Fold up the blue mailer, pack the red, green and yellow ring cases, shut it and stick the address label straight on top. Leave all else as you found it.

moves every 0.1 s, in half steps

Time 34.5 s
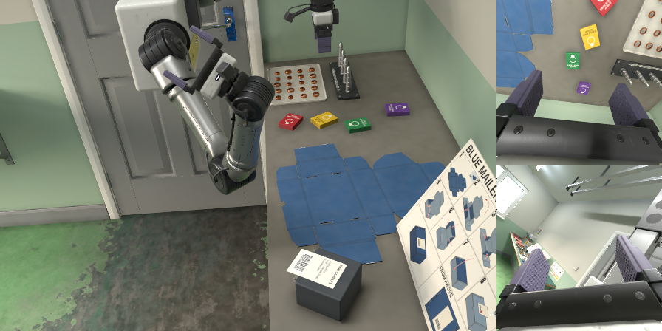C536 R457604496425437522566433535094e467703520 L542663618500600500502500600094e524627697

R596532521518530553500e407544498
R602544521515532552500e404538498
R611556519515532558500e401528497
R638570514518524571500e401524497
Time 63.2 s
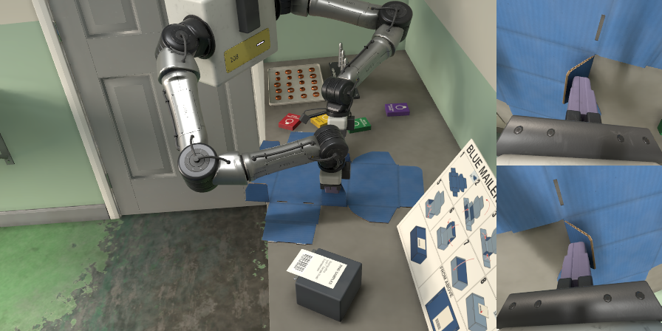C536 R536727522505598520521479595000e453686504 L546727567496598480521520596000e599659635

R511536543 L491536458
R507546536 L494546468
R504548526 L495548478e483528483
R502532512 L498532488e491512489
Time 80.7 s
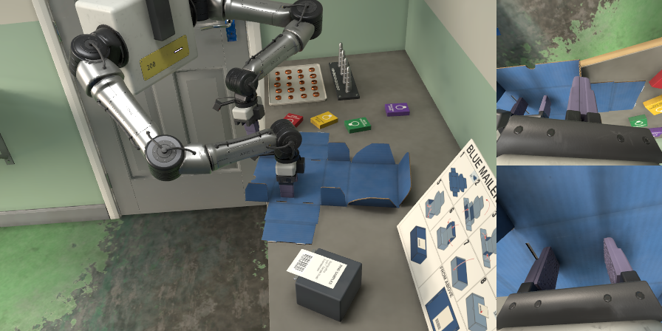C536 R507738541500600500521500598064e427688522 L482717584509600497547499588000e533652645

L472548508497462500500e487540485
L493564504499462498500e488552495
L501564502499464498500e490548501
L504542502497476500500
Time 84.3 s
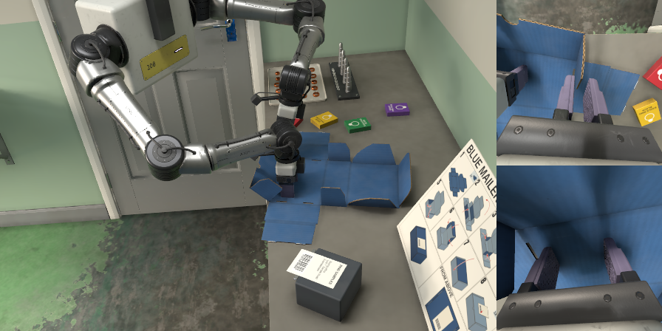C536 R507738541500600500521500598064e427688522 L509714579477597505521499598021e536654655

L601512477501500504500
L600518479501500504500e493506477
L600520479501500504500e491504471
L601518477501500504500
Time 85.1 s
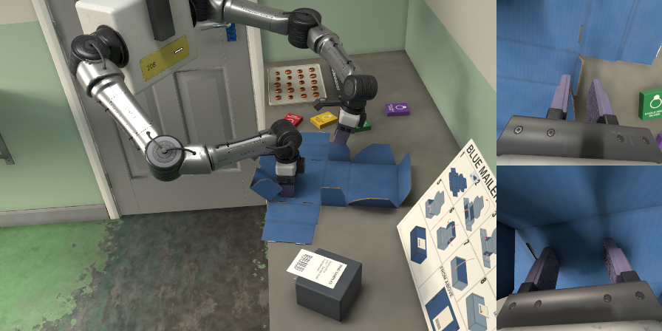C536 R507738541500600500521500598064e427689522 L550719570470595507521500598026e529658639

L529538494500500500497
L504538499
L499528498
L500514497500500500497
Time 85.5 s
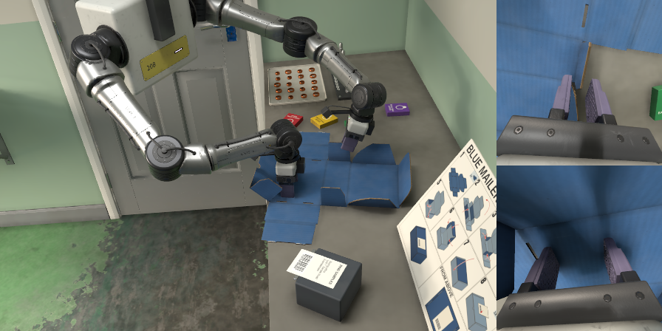C536 R507738541500600500521500598064e427689522 L553726569469595507521500598023e526662633

hold
L500500500500500500497
hold
L498500501502500499497
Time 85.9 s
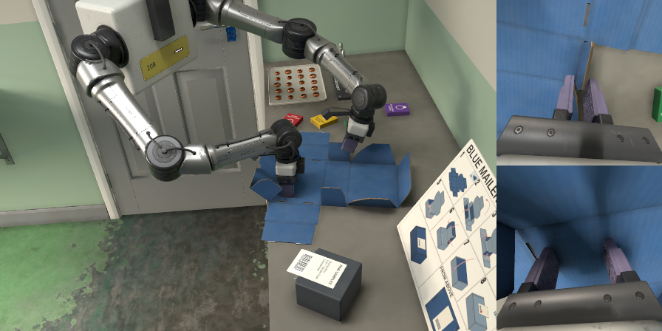C536 R507738541500600500521500598064e427689522 L553726569469595507521500598017e525662632

hold
L500500500500500500497
hold
L500500500500500500497
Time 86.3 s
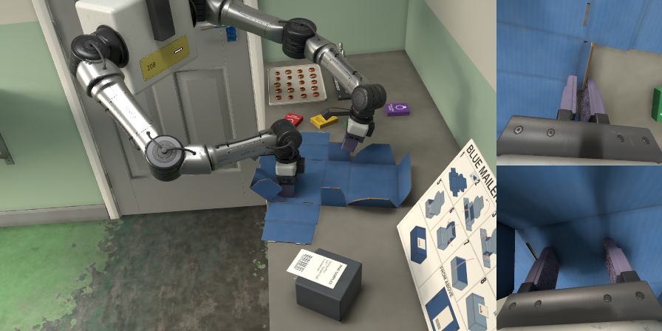C536 R507738541500600500521500598064e427689522 L553726569470595507521500598011e525662632

hold
L501500502500500500497
L501500502
hold
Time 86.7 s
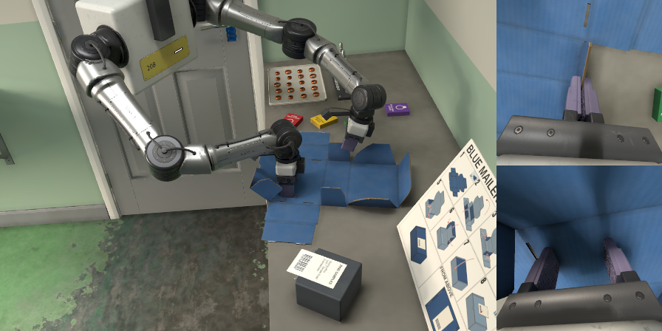C536 R507738541500600500521500598064e427689522 L553726568470595507521500598002e525662632

hold
L495494504499500493500
L485486504497500484507
L472478508496500474500e536466561
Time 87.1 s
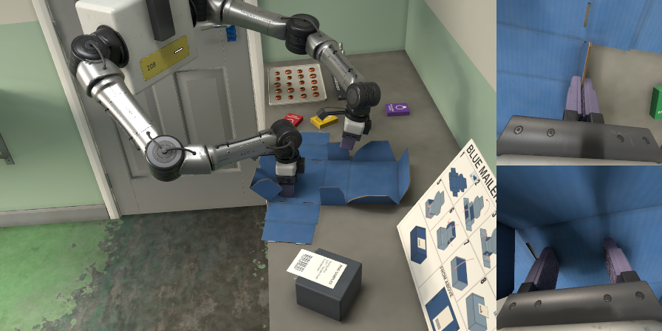C536 R507738541500600500521500598064e427689522 L552725569478597505521500598002e528661637

L459474511494500468500e536458564
L448474513492500465500e531460558
L441478511492500465500e522464547
L438488510490502464507
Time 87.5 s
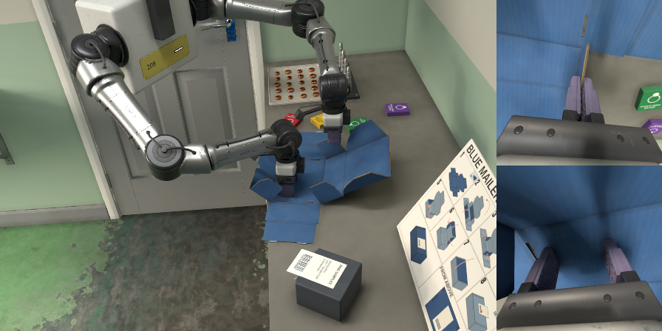C536 R507738541500600500521500598064e427688522 L543721571505600500520499598003e534653649

L438498510490502464500
L438508510490504464500
L438518510493502464500
L442528509493502464500
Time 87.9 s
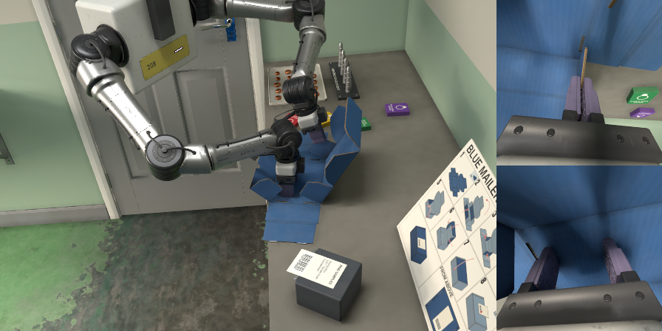C536 R507738541500600500521500598064e427688522 L532721574533594494519499598003e535650651

L447536508492504462500
L461532507494504474500
L479522502
R499516498 L492510499e497500490
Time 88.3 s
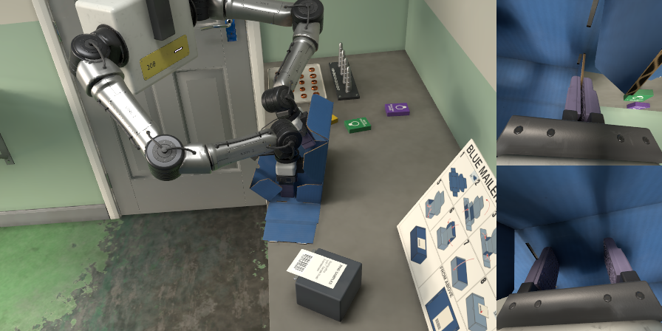C536 R507738541500600500521500598064e427688522 L526725575548587490520500598003e534653648

L496508498501502502500
hold
hold
R499504498500502500460 L494510500500502494490
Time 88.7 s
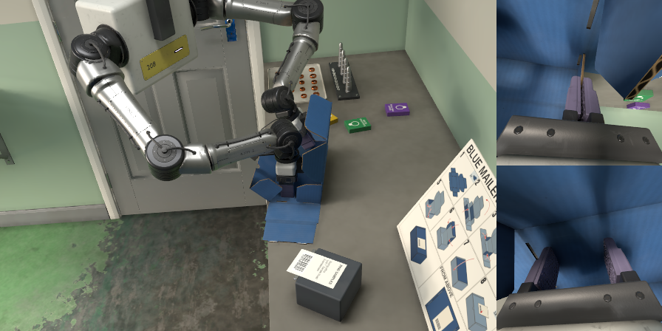C536 R507738541500600500521500598064e427688522 L526725575548587490520500598003e534652648

R497490500500502500460 L493512501498502488500
R488478502503500500460
R477470504504496502500 L496508498500502497500
R470472502504496502460
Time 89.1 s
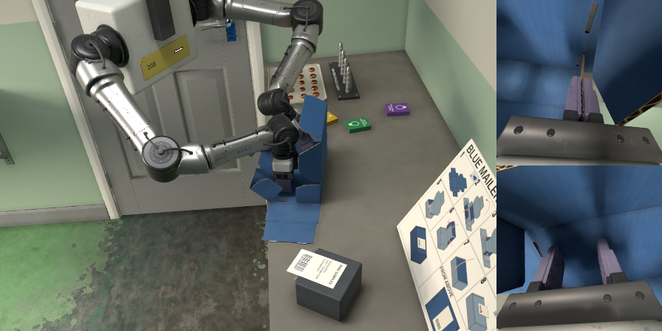C536 R504734542499600502520498598044e426688520 L525726575554584489520499598002e533653646

R465476496501498502460
R451484476500500500461e457494465
R442492463e445494460
R464504467
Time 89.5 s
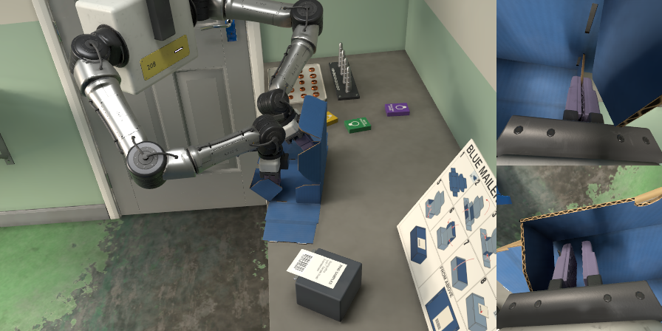C536 R494731537500600502519498598008e417687514 L525726575554584489520499598002e533653646

R500512484
R530514495
R539512493
R539514490 L499506498
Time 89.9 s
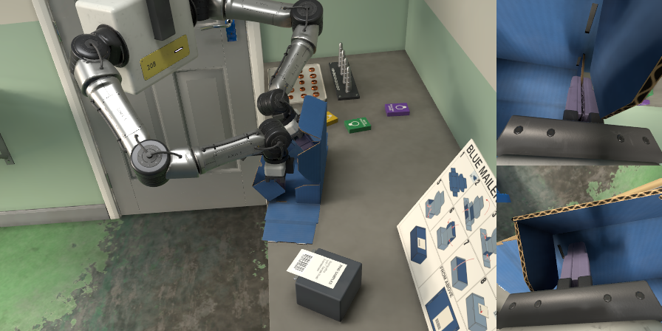C536 R500733535499600502519498598000e420687515 L525726575554584489521499598002e533653646

R536516493
R535516494
R535518494
R533520493
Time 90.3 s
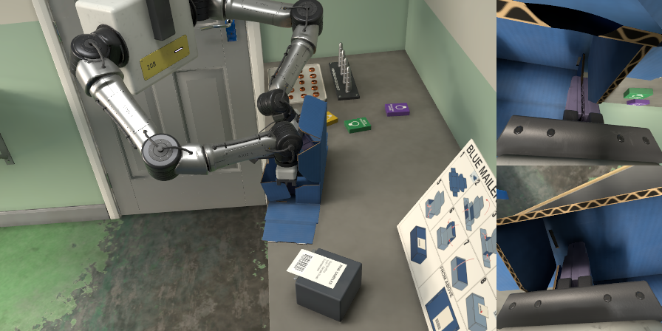C536 R508735534499600502519498598000e426686519 L525726575554584489521499598002e533653646

R529524494 L499506498501502502510
R516528497 L499506498501502502508
R504532499
R498532501 L499506498500500500500
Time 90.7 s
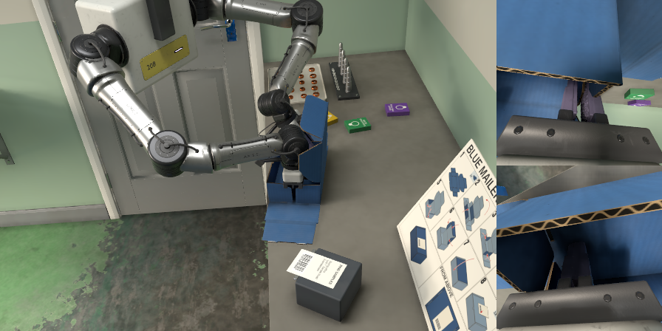C536 R511738532500600500520500598000e430685522 L525727574553584489521499598010e533653646

L497502503
R494528505505500503500 L490488506
L482474510
L473460515
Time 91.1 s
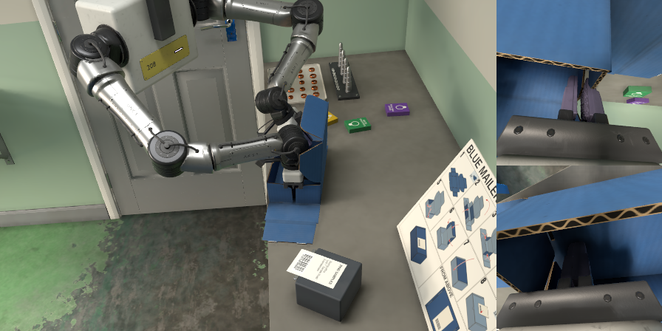C536 R511738532501600499520501598000e430685522 L523723575553584489521499598010e533652646

L473458523500500503491
L486470551503500513500e517474545
L504490583505500525500e524476582
L517508601507498530500
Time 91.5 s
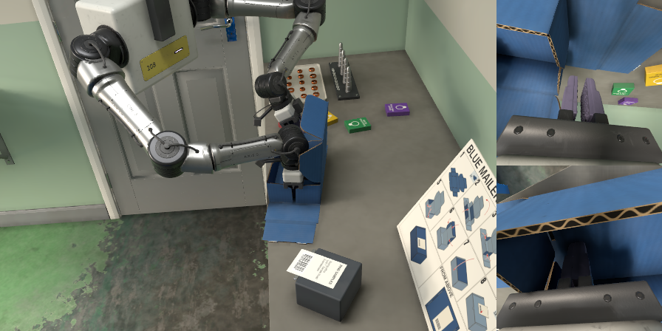C536 R511738532501600498520501598000e430686522 L522718587544590491521500598007e537647655

L516518602509498532500
L513528599509498532500
L512532597507498533500
L513538596506498532500e499502598
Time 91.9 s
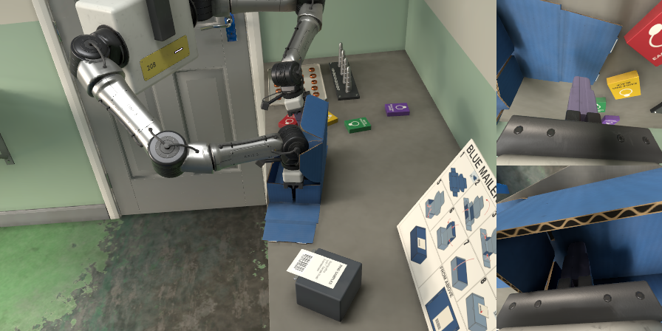C536 R512738532501600499520501598000e430686522 L525724606522597496520500598000e539648678

L511542590507500530500e494506586
L504558567507500530500e492520556
L499570543507498530500e494530524
L498552520504498520500
